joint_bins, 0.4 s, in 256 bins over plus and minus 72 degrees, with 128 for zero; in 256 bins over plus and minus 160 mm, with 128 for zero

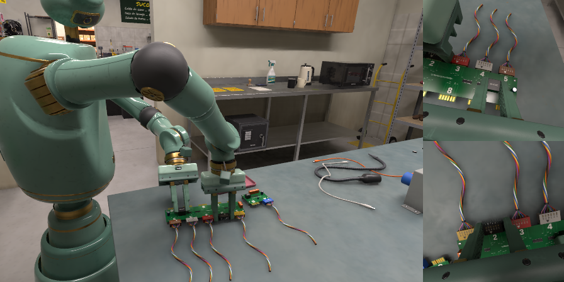R joints -59 130 34 107 -112 69 127, 445 -360 18, 0 -18 -98, -100 5 0, 34. L joints 60 -18 -83 72 -139 59 -25, 338 -313 27, -3 -71 -71, -100 5 0, 19. Torso joints 316. Camera 227 -917 447, 28 90 -34, 96 -29 3

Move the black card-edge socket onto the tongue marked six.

128 128 128 128 128 128 128 0 126 127 127 125 129 126 126 0 128
